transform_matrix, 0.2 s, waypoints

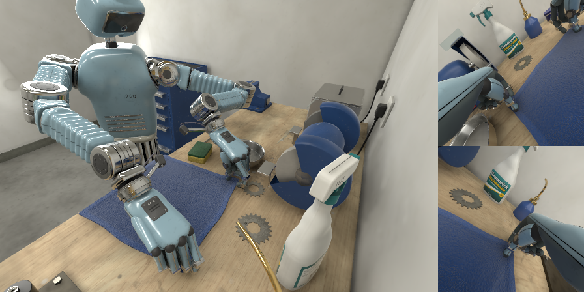R 718 190 17, 0 0 -100, 79 61 0, 6, tips 17 67 127, 16 110 127, 7 69 82, -9 63 72, -20 61 63. L 497 363 17, 0 0 -100, -85 -53 0, 7, tips 17 -67 127, 16 -111 127, 6 -69 81, -9 -63 72, -20 -61 63. Camera 981 200 447, -83 19 -52, 21 98 3
right matrix: -0.610 0.792 0.002 0.718 0.792 0.610 -0.002 0.190 -0.002 0.000 -1.000 0.017; gripper: 0.006; thumb: 0.017 0.067 0.127; index: 0.016 0.110 0.127; middle: 0.007 0.069 0.082; ring: -0.009 0.063 0.072; little: -0.020 0.061 0.063
left matrix: 0.526 -0.850 -0.003 0.497 -0.850 -0.526 -0.002 0.363 0.000 0.003 -1.000 0.017; gripper: 0.007; thumb: 0.017 -0.067 0.127; index: 0.016 -0.111 0.127; middle: 0.006 -0.069 0.081; ring: -0.009 -0.063 0.072; little: -0.020 -0.061 0.063

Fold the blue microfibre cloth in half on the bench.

right matrix: -0.609 0.793 0.004 0.716 0.793 0.609 -0.001 0.189 -0.003 0.002 -1.000 0.013; gripper: 0.000; thumb: 0.016 0.073 0.127; index: 0.016 0.106 0.127; ring: -0.009 0.062 0.071
left matrix: 0.527 -0.850 -0.003 0.494 -0.850 -0.527 -0.001 0.361 -0.001 0.003 -1.000 0.013; gripper: 0.000; thumb: 0.017 -0.072 0.127; index: 0.016 -0.106 0.127; middle: 0.007 -0.069 0.082
